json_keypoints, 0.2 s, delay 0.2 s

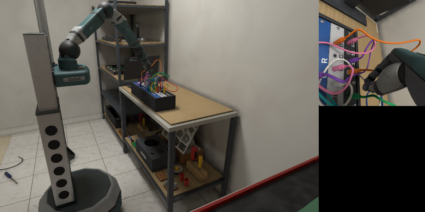R 645 210 982, 18 -27 -95, 71 70 -7, 0, tips 14 38 125, 18 50 125, 6 43 74. Base. Camera -4 -1337 1339, 40 85 -35, 90 -43 0
{"arm": {"points": [623.9, 242.2, 1095.2, 638.0, 203.2, 982.2, 652.2, 217.2, 980.9], "thumb": [14.1, 38.2, 125.2], "index": [17.7, 49.6, 125.1], "middle": [6.0, 43.4, 73.9]}, "base": [0.0, 0.0, 0.000]}

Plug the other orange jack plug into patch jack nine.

{"arm": {"points": [579.7, 259.8, 1097.7, 619.4, 217.3, 991.6, 637.2, 241.9, 992.8], "thumb": [15.0, 28.1, 124.1], "index": [15.4, 65.7, 126.1], "middle": [6.0, 43.4, 74.1]}}
